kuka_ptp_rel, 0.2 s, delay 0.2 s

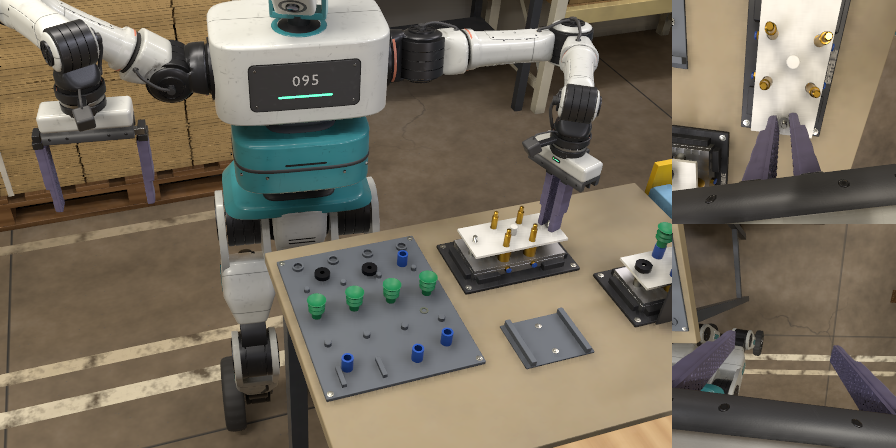R joints -11 127 29 106 -51 93 -150, 370 -348 256, 0 0 -100, 0 -100 0, 128. L joints 99 95 -93 120 -88 96 -41, 321 444 69, 0 0 -100, -91 -40 0, 15. Torso joints 341. Base. Camera 1365 -159 991, -76 14 -64, 17 99 1

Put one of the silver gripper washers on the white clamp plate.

R: PTP_REL {A1 0.07, A2 -0.08, A3 -0.04, A4 0.04, A5 -0.04, A6 0.02, A7 -0.01}
L: PTP_REL {A1 0.56, A2 -0.15, A3 1.08, A4 -0.08, A5 0.77, A6 1.43, A7 0.14}
L: GRIP(26.7)
